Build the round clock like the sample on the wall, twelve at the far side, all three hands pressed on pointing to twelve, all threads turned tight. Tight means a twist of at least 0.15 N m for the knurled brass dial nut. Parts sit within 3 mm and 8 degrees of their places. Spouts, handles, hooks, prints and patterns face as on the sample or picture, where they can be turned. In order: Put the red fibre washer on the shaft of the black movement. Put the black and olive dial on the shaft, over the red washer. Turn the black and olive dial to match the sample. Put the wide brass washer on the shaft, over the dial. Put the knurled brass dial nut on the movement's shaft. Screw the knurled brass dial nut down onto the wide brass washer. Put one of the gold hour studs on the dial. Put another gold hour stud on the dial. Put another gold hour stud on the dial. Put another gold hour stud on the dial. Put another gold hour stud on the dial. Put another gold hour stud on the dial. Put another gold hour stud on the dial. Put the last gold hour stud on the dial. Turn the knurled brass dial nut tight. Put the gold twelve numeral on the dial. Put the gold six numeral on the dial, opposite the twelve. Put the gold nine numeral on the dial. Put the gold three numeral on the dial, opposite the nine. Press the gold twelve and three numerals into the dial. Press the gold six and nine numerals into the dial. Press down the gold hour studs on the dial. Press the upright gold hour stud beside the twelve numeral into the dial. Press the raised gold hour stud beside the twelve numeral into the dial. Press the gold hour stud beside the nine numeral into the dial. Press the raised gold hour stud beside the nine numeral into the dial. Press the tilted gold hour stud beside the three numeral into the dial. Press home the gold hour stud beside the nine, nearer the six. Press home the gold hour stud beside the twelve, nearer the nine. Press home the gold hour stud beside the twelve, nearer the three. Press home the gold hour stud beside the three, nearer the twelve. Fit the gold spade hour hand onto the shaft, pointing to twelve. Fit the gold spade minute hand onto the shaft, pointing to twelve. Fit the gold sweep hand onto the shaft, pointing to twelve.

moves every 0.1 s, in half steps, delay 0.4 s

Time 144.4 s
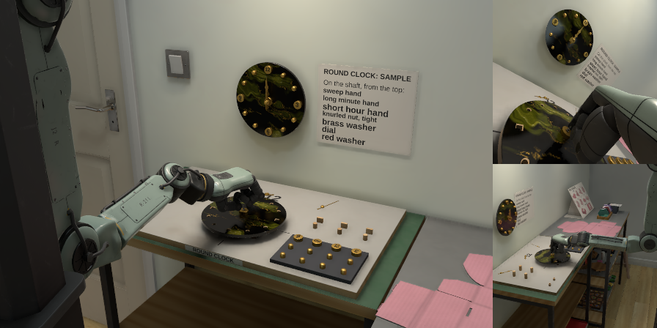C521 R501646551540586530570450551000t527553596i523563651m508552589r486548580e426606435

R498498499i500495498
R494488499i501494498
R490476497496496502500i501493498
R494478499491488507500i501491497
R501488503485480510500i500498500
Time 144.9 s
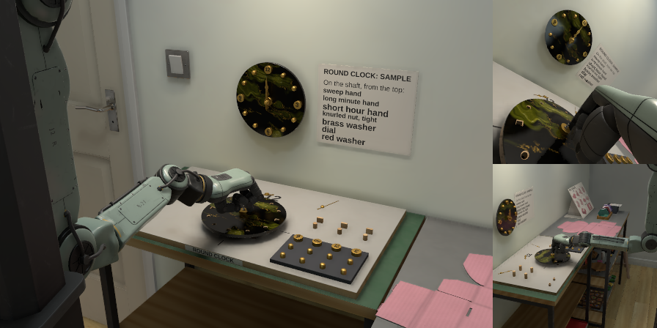C521 R501646550541586530570450551000t527553596i522562650m508552589r486548580e425606435

R505494507483476513500i500502501
R504494509482476515500
R502496508480474514500
R502496508483472513500
R502498508482474515500
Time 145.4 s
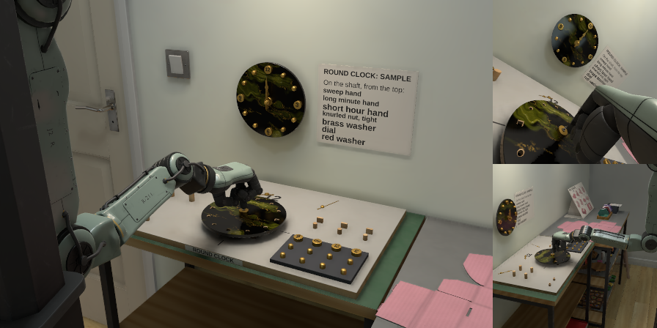C521 R499643550531592526566460564000t527553596i523557649m508552589r486548580e426606436

R501498510480474514500
R501500510480474514500i499501500
R504500509482474515500
R502500508483476513500i499501500
R500500507487480511500i499502501
